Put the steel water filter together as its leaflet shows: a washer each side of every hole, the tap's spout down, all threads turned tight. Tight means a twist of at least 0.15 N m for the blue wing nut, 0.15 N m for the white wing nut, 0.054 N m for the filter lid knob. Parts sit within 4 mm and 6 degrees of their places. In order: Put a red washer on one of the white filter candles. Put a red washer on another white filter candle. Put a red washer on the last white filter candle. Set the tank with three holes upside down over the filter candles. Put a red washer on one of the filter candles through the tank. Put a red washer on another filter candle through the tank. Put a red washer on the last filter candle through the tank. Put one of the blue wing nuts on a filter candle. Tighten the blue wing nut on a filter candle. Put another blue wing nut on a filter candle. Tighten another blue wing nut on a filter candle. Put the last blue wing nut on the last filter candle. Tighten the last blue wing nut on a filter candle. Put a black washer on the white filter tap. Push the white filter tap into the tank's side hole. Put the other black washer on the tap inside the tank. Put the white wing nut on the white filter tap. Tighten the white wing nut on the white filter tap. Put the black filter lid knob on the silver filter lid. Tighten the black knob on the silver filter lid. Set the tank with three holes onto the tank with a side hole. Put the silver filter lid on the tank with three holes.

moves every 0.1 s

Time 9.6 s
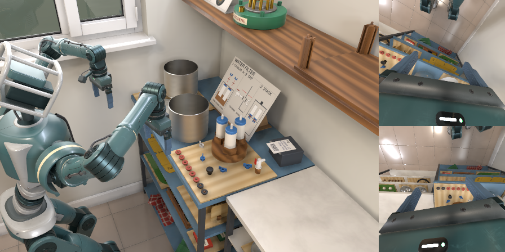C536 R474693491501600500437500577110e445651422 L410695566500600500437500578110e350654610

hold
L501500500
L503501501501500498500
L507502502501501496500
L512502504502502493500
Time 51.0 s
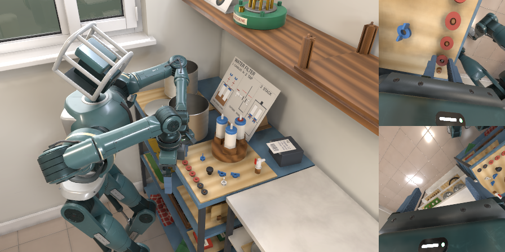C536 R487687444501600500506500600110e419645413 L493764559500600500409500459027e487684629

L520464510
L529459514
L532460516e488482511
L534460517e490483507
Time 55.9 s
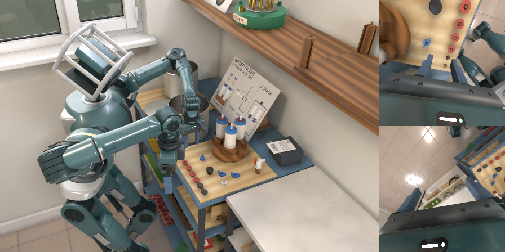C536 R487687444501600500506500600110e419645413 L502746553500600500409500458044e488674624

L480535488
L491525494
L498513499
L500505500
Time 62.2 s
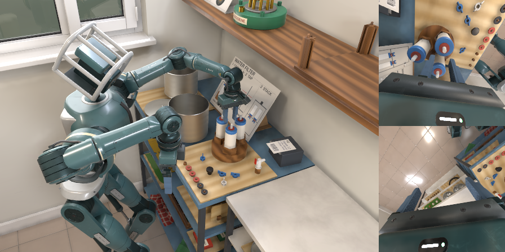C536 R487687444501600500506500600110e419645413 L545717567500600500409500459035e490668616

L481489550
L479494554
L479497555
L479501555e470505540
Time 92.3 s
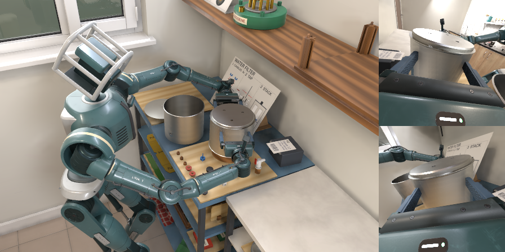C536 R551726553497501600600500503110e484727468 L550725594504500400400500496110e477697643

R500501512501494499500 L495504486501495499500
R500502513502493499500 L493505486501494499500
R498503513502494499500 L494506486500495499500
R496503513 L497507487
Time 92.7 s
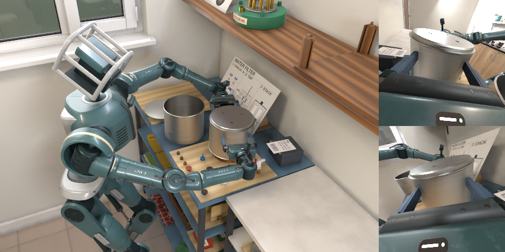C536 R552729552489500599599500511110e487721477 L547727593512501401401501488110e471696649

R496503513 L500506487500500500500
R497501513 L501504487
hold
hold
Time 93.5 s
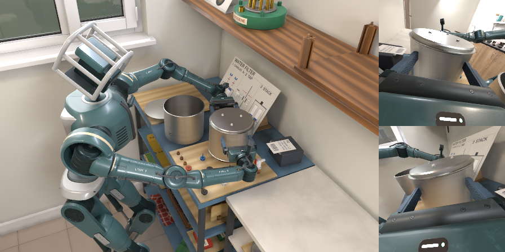C536 R552732552488500599599500512110e487720479 L547730593513501401401501487110e471698648

R496503514 L500506487
R497505513 L501508487e505500495
R497504513 L501508488
R497501511 L500504490
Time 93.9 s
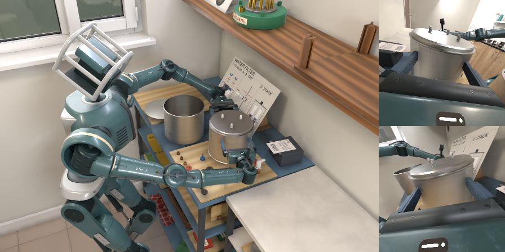C536 R552735552487500599599500513110e487720481 L547733593513501401401501487110e473699647

R497498508 L500502493
R498498503 L499502498
R499499498 L499502503
R500499495 L498501506
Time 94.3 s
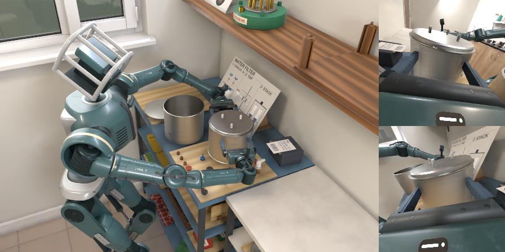C536 R552735552487500599599500513110e487721480 L547733593513500401401501487109e473699647

R501499492 L499499507
R501499488500500500500 L500493506
R501500482 L500485506
R503500471498502501500 L500473508501500500500
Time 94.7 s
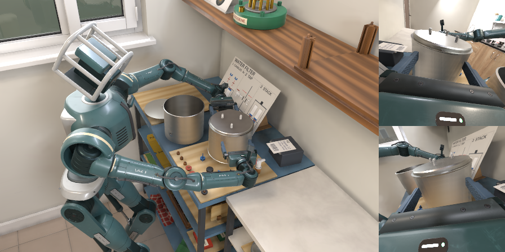C536 R552735547487499599599499513110e487721477 L546731596513501401401501487109e471698648

R507501462496505502491 L500463509504500501494
R516503458490512505500 L500454504510500503500
R525504458484520509489 L497450497517499506489
R529504457482524510500 L487458483523499508500
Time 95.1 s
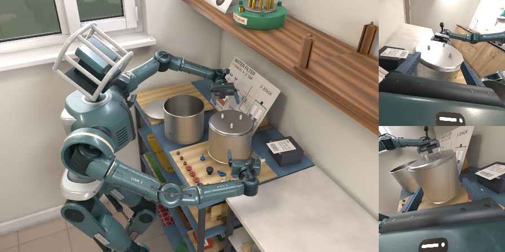C536 R557735533499509600600505500097e483725459 L546715598513511401401499487099e465687653

R530505457482525510492 L478470469526499508492
R531505457483526509500 L472484460525498508500e481477507
R530505456485527509492 L469494456523497507493e487481503
R530504455486528508500 L467501454522498507500e494481498
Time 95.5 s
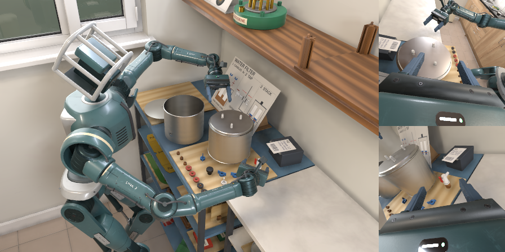C536 R571738512536539585589514456078e480720443 L534705582512550414402492482080e458676656

R530503454486529508493 L466505453522498506493e503479492
R530503454487530507500 L467512454522497506500
R529503453488530506492 L467518457522497506492e516473480
R527503453488530505500 L469527460523496507500e521470472
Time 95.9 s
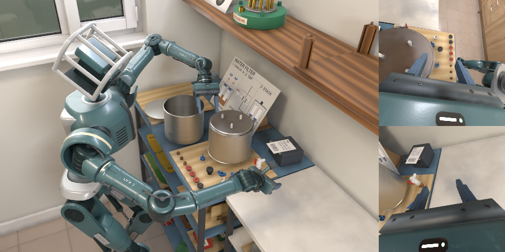C536 R584739493561557555561510422063e480709436 L520710563509576435404490476065e461666650

R527502453489530503497 L472534463523496506493e526469463
R522501462492525502500 L475542469523496506500e529470455
R516500473494518501500 L477546473523496505494e533479451
R508501485497510501500 L480551478522496505500e535487446
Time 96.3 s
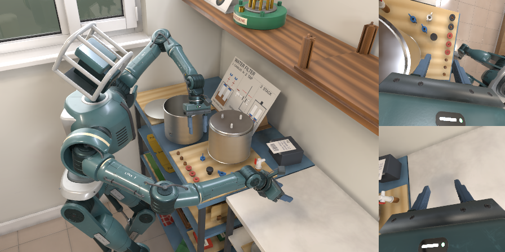C536 R593739477573564524530501405060e482701438 L509727549505594465406493467052e473654632

R503501495499504500500 L482553480520496504493
L484553481520495503500
L485551483519496503500
L489540489513497502500e520513454
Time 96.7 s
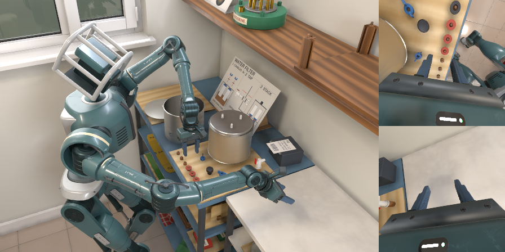C536 R594739476574564520527500404060e483701438 L502749541501600495408499460045e486653605

L495528495506499501500e514517480
L498514499e507512496
Le503506500
hold
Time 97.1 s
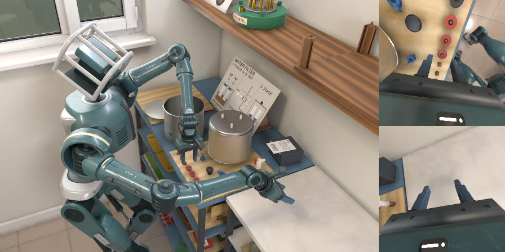C536 R594739476574564520527500404060e483701438 L501757540500600500409500459045e490658600

hold
L500505500500500500497
L500512500e505510500
L500518500e507515499
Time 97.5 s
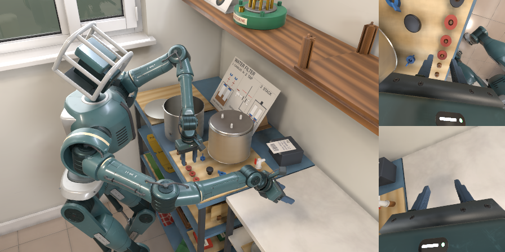C536 R594739476574564520527500404060e483701438 L501759540500600500409500459042e491659600

L500521501e508519500
L500517500e507517501
L500511500e505513503
Le502507502
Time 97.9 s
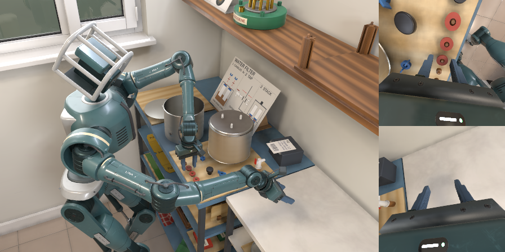C536 R594739476574564520527500404060e483701438 L501766540500600500409500459042e494666600

L500502500
hold
L500500500500500500475
hold
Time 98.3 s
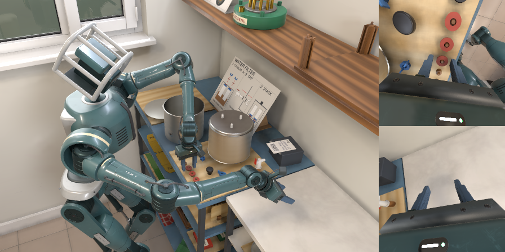C536 R594739476574564520527500404060e483701438 L501766540500600500409500459038e494667600

hold
hold
L500499500
L500493500
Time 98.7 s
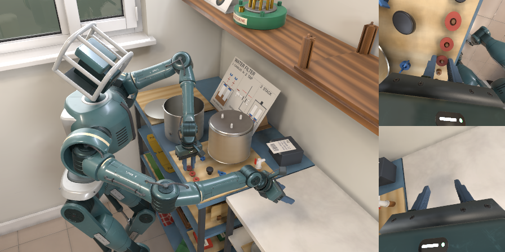C536 R594739476574564520527500404060e483701438 L501766540500600500409500459027e494667600

L501485501
L506472504
L512460508500499500500
L517452511
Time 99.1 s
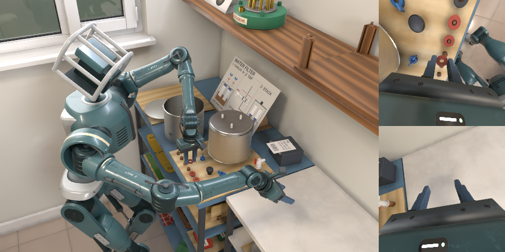C536 R594739476574564520527500404060e483701438 L503755542500600500409500458027e491662605

L519450513
L520450514
L522451515
L525454517e488487512
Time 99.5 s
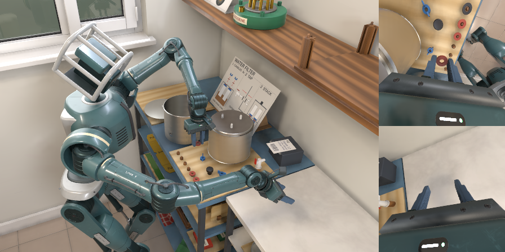C536 R594739476574564520527500404060e483701438 L511734548500600500409500458027e485656614

L529458520
L534465523
R500500500 L538471526
L541478528501500500500
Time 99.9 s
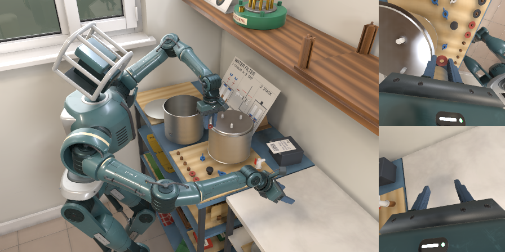C536 R594739476574564520527500404060e483701438 L525718557500600499409500459027e482654618

L543484530
L545490531
L545494532
L546496532
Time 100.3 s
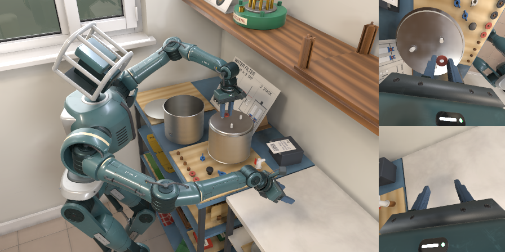C536 R594739476574564520527500404060e483701438 L544713570499600500409499459027e485658617

L544497530
L533501522
L520504514
L509503506
